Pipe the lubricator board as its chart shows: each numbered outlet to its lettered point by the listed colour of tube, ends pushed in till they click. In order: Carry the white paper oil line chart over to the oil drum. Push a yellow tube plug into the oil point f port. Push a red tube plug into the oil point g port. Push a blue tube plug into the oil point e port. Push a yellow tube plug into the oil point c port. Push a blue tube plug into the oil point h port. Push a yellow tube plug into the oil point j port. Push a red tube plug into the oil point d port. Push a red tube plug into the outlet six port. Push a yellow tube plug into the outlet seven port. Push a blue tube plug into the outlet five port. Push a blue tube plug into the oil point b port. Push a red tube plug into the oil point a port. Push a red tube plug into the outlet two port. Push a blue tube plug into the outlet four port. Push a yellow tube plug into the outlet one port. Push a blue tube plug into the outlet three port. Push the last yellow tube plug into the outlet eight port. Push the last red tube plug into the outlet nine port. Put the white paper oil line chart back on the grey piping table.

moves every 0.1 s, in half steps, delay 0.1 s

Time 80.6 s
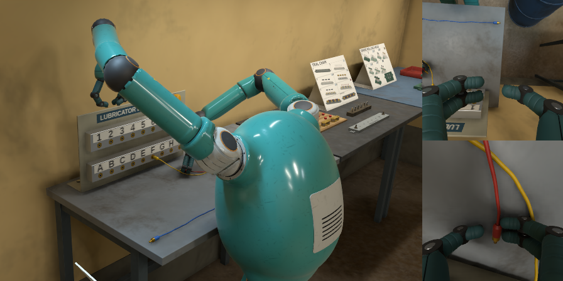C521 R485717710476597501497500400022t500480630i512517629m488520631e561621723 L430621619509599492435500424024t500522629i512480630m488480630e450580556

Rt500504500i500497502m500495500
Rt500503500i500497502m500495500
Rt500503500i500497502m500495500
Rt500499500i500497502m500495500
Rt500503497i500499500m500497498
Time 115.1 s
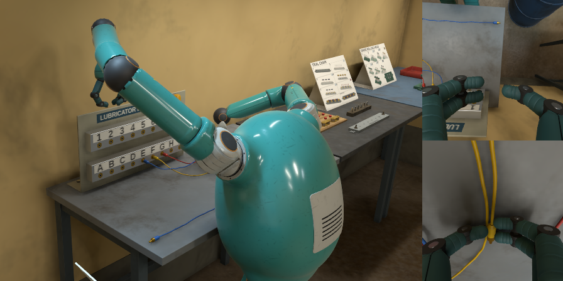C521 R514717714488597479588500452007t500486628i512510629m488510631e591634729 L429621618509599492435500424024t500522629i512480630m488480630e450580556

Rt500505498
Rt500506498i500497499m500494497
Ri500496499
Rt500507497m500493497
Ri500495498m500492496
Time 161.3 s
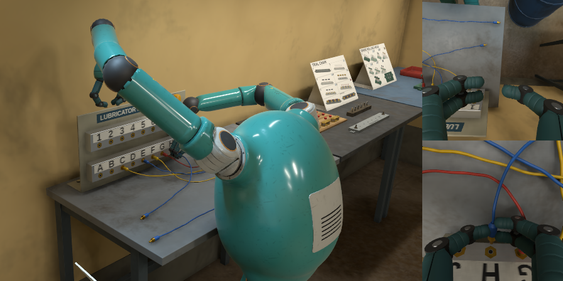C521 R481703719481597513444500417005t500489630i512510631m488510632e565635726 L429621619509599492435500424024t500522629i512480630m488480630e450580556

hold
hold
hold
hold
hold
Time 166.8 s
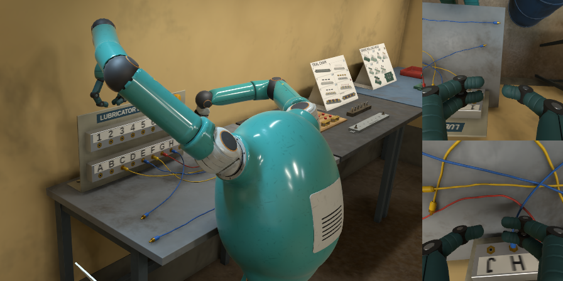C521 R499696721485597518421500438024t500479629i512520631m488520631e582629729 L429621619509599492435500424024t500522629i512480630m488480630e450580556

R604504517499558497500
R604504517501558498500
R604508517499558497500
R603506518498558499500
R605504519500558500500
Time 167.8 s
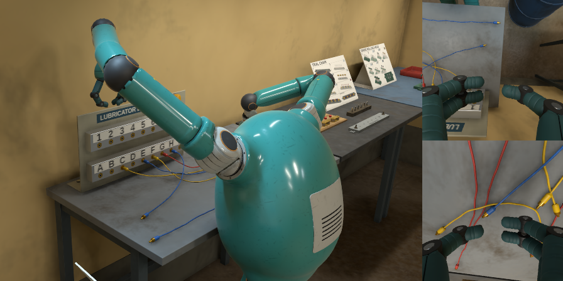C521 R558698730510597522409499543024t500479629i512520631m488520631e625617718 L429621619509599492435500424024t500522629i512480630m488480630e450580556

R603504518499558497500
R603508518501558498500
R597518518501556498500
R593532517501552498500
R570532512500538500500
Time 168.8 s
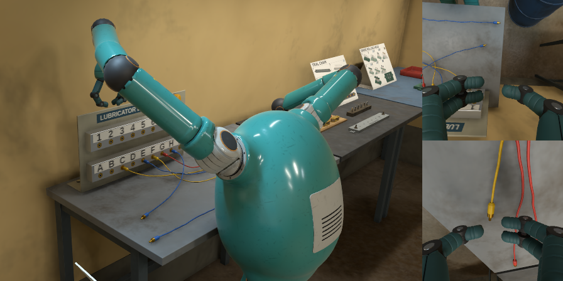C521 R593705736521597511455500589024t500479629i512520631m488520631e639609706 L429621619509599492435500424024t500522629i512480630m488480630e450580556

R495526496500518500500
R490550491498534499500
R492554493499524497500
R494544498500508500500
R501532498
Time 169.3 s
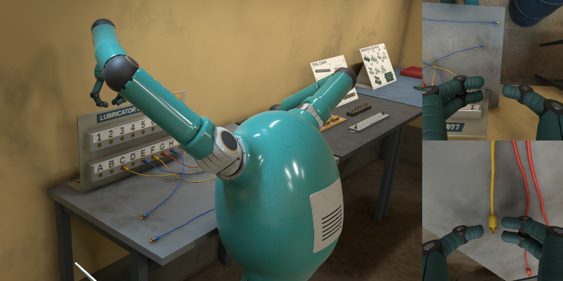C521 R591713735523597507470501595024t500479629i512520631m488520631e635614711 L429621619509599492435500424024t500522629i512480630m488480630e450580556

R501520498
R501512498500500500500
Ri500501503
Ri500502504
hold
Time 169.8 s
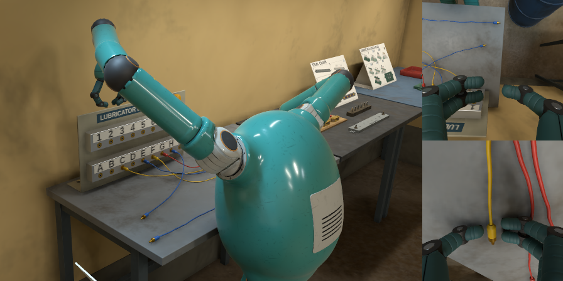C521 R591717735522597508471499596023t500479629i512519628m488520631e634615712 L429621618509599492435500424024t500522629i512480630m488480630e450580556

Rt500504501i500499504m500496500
R502508492t500505501i500498503m500495500
R504508489m500495500
Rt500503500i500497502m500495500
Rt500503500m500495500
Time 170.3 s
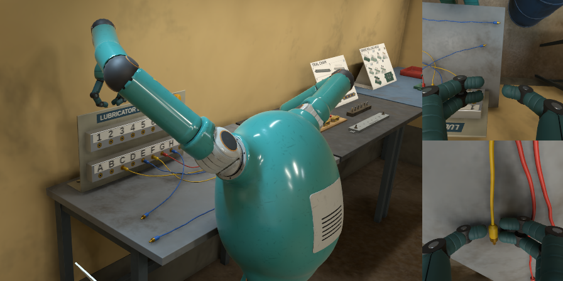C521 R591717734522597508471499596014t500484629i512516628m488514631e635615712 L429621619509599492435500424024t500522629i512480630m488480630e450580556

Rm500495500
Rt500503501i500498503m500495500
Rt500498500m500500499
Ri500498502m500501499
Ri500497502
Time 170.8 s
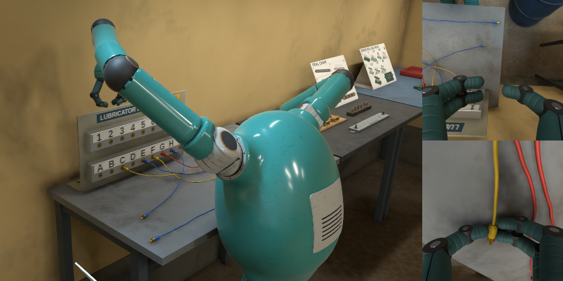C521 R591717734522597508471499596010t500486629i512514628m488511631e635615712 L429621618509599492435500424024t500522629i512480630m488480630e450580556

hold
hold
Ri500498503
Ri500498503
Ri500498503
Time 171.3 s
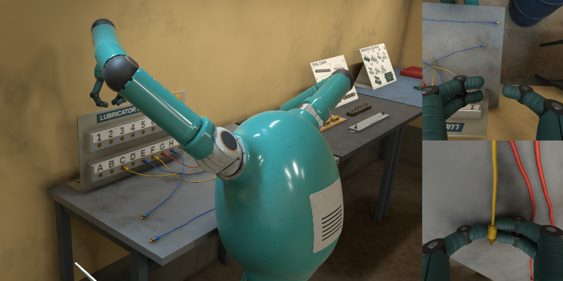C521 R591717734522597508471499596010t500484629i512511628m488512630e635615712 L429621618509599492435500424024t500522629i512480630m488480630e450580556

hold
Ri500498502
hold
Rt500504499i500501502m500498499
Rt500511495i500495499m500492496
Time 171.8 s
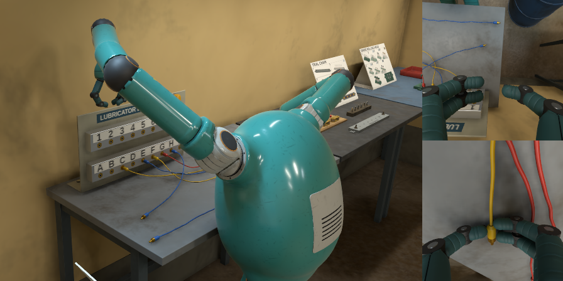C521 R591717734522597508471499596009t500484629i512509628m488512630e635615712 L429621619509599492435500424024t500522629i512480630m488480630e450580556

Rt500517489i500490495m500486492
Rt500518488i500487494m500485491
hold
hold
R503490497499498497500i500486494m500485491
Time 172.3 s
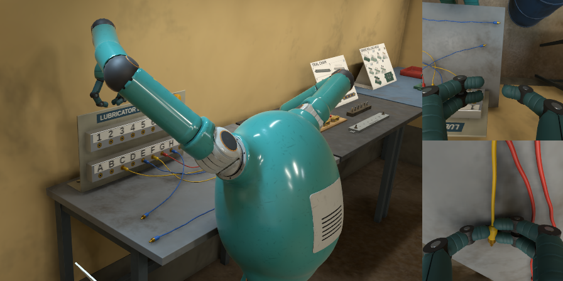C521 R591717734522597508471499596005t500488628i512509628m488510630e635615712 L429621618509599492435500424024t500522629i512480630m488480630e450580556

R504466501499494497500t500517488
R504436514500488500500t500516490i500488494m500486492
R507414525500480500500t500513492i500490495m500488494
R508408534500472500500e529474463
R510410541501466498500m500487493e530484465
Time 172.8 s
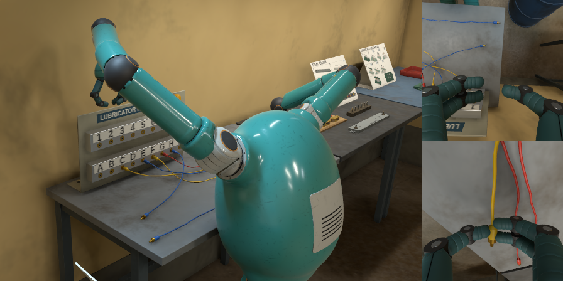C521 R593699739522597511457500590004t500488629i512509629m488510630e640608704 L429621618509599492435500424024t500522629i512480630m488480630e450580556

R511414545501462498500t500515491i500488494m500486493
R512412548500458500500t500513492i500490495m500488494
R511414550501456498500m500487493
R509416551501454496500t500514491i500489494
R504416554502452494500
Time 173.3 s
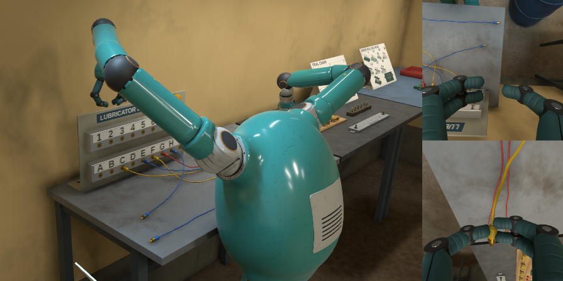C521 R596675752517597519425500566004t500488629i512508630m488510631e645605698 L429621618509599492435500424024t500522629i512480630m488480630e450580556

R500416552505450491500
R495418549507450490500
R492422546508450488500
R490424543511450487500
R488426543513452487500
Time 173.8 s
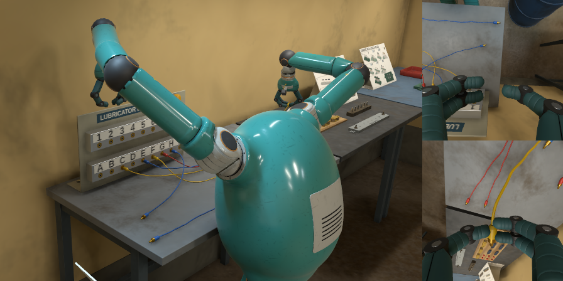C521 R594653765514594532404506526004t500488629i512508630m488510631e644605699 L429621619509599492435500424024t500522629i512480630m488480630e450580556

R485428539514454490500
R482432536516454490500
R482434536518454491500
R480434536520454492500
R479432533520456496500
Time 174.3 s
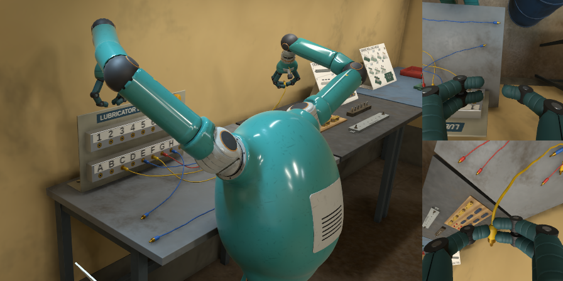C521 R590633775505587550402514484004t500488629i512508630m488510631e642606701 L429621619509599492435500424024t500522629i512480630m488480630e450580556

R479426531521456498500
R479422531522456503500e501506503
R479420531522456505500
R480416529521456507500
R481412527520456509500
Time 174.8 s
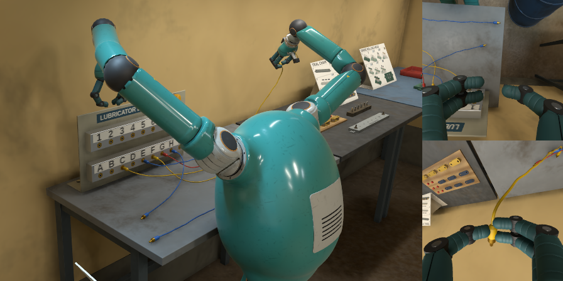C521 R584614783482577562414519452004t500488629i512508630m488510631e642606702 L429621619509599492435500424024t500522629i512480630m488480630e450580556

R479408525519456512500t500515490i500488493m500486492
R479408525518458516500t500517488i500486492m500484491
R478404522515460518500t500518487m500484490
R481402521513462517500t500515490i500488494m500486492
R481410519512464516500
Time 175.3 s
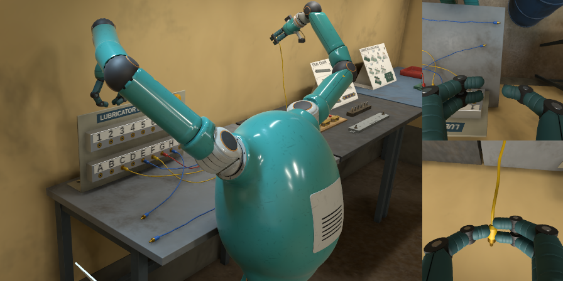C521 R578588789447562558437518424004t500488629i512508630m488510631e635606708 L429621619509599492435500424024t500522629i512480630m488480630e450580556

R484420516510470516500t500516488i500487492m500485491
R487430513506476514500t500519487i500485491m500483490
R492458506504486508500t500519486i500485490m500482489
hold
R504500501500502500500t500518487i500486491m500483490
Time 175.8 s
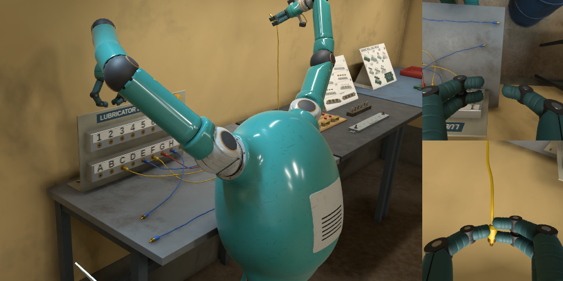C521 R574572792428552546455516412004t500488630i512508630m488510631e615598716 L429621619509599492435500424024t500522629i512480630m488480630e450580556

Rt500515490i500488493m500486492
Rm500487492
Ri500489493
hold
hold
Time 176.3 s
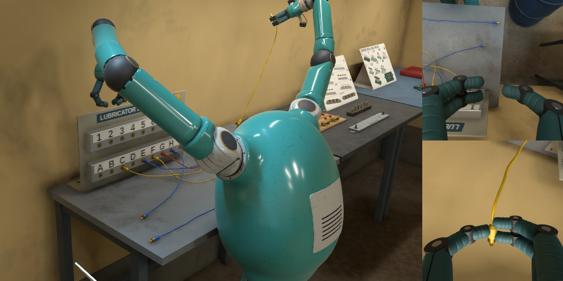C521 R574572792428552547454516413004t500488630i512508630m488510631e615598716 L429621619509599492435500424024t500522629i512480630m488480630e450580556

hold
hold
hold
hold
hold
